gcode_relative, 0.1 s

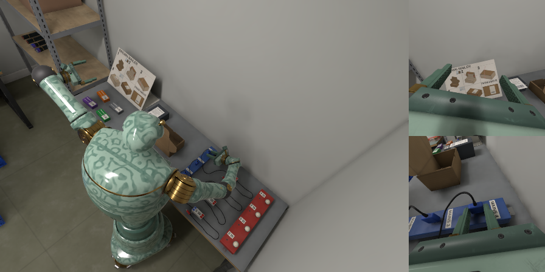R 541 -198 54, 17 85 -49, 98 -20 -1, 31. L 390 632 404, 95 -29 -7, -29 -86 -41, 110. Base. Camera -329 -389 1394, 58 18 -80, 49 -85 17

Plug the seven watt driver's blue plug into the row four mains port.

T1 G91 G1 X-0.5 Y-0.7 Z-5.6 A0.0 B0.0 C0.0 S0.0
